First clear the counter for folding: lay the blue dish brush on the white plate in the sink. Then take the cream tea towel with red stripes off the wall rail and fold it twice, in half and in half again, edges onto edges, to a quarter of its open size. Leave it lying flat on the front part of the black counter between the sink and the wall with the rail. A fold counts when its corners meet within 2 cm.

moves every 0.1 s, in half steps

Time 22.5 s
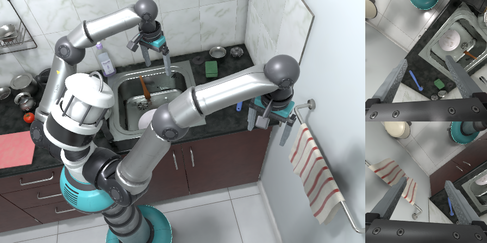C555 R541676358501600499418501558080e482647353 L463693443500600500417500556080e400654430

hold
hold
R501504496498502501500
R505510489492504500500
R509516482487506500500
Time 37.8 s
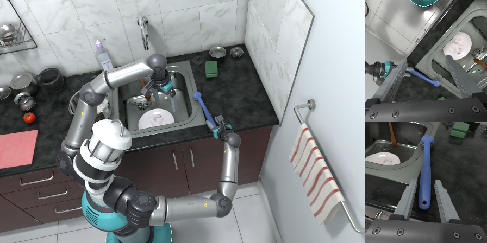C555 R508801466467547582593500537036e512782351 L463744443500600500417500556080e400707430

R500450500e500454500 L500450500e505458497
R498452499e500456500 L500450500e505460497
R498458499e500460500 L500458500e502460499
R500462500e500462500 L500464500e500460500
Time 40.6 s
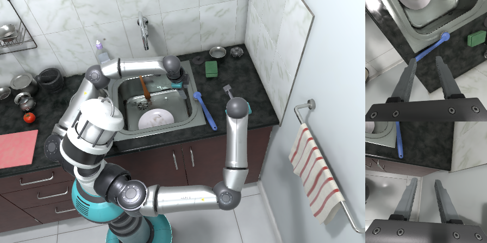C555 R537738423517585550594470518036e516727338 L483755468515595527522470593040e407696442

R582444426471514477500 L539576545518566501500e504546528
R586444427471514477500 L540576543519564499500e502548528
R588446428472514475500 L540578543519564499500e505554526
R586446427472512475500 L538576542520564502500e508560523
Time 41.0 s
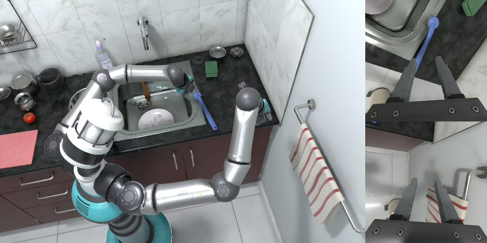C555 R556725406538588528589457515036e514718341 L492772477529591529563459566040e408707448

R580448432473512478500 L536570540518560501500e509560517
R572454440477512481500 L532562532515552500500e509554511
R555466456482508484500 L524546524513538500500
R537478473489504488500 L514530515508526500500
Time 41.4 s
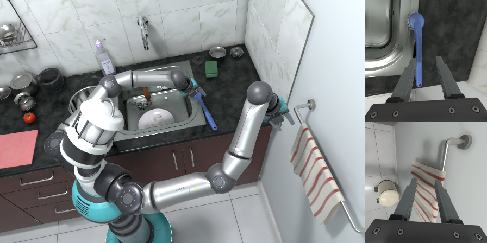C555 R569716395550586512584448515036e512711345 L498784483538589527581454536040e410719450

R518490489 L506514508
L501504502500504500500
hold
R500500500498500499500
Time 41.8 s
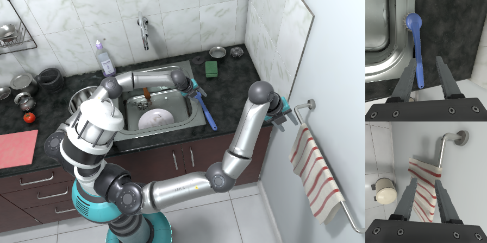C555 R571715394552585511583447515036e512710345 L498785484539588526583454533040e411722451

R500500500
L500500500
L502510501
L506524502
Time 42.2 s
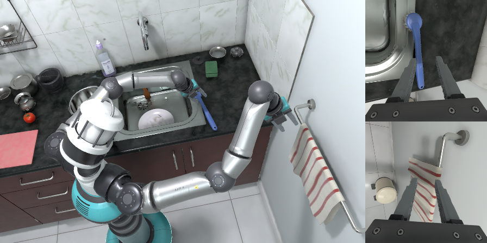C555 R571715394552585510583447516036e511710345 L499787484539588526583454533040e411722451

L510544503
L511560505
L511564505
L509560505
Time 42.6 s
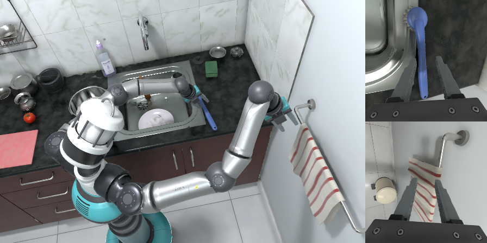C555 R571715394552585510583447516036e511710345 L501800485539589526583454533040e415731449

L508550502
L504538501
L502524501
L501514502
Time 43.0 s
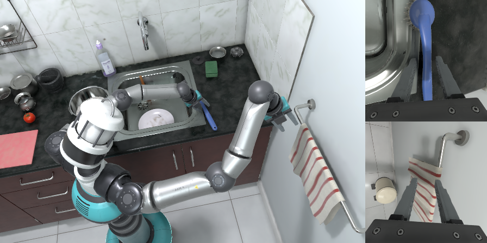C555 R571715394552585510583447516036e511710345 L502807485539588526583454533040e417737447

hold
hold
hold
L502506501500500500460
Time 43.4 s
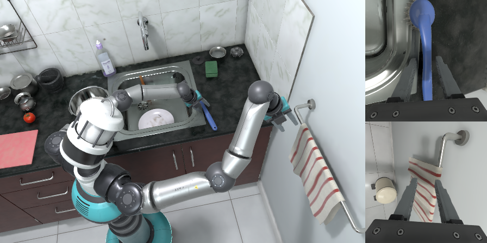C555 R571715393552585510583447516036e511710345 L502807485539589526583454533040e417737447

hold
hold
L499502502
R500500500
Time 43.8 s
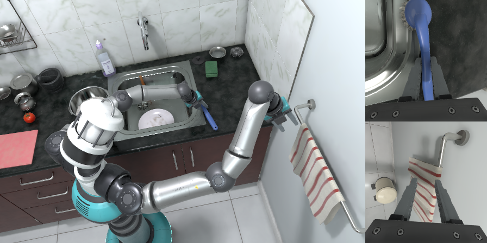C555 R571715394552585510583447516036e511710345 L502807485539588526583454532017e417738447

hold
hold
hold
L500490500
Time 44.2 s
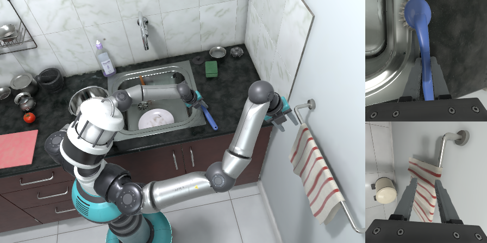C555 R571715394552585510583447516036e511710345 L502807485539589526583454533017e417738447

L498476501500498500500
L489458503500490500500e487460509
L472452504498480501500e477448516
L445454509493464502500e464442523
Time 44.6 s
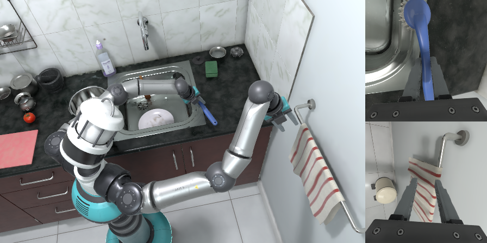C555 R571715394552585510583447516036e511710345 L497799486535589529579455543017e414730449

L421462514489450503500e453438524
L401472517489438503500
L392478518486432504500
L386482519486432504500
